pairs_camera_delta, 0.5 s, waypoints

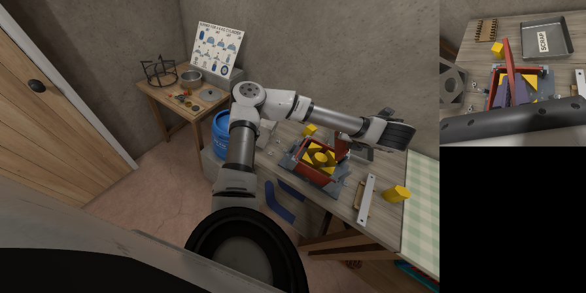R 488 -38 573, 31 -6 95, 90 34 -27, 9. Base. Camera 1433, 0 -62 -79

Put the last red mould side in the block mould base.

position x=+59 y=+92 z=+31 rotation rx=+0.2 ry=+9.0 rz=+11.7 grip=-9 | base forward=+0 left=+0 turn_left=+0.0
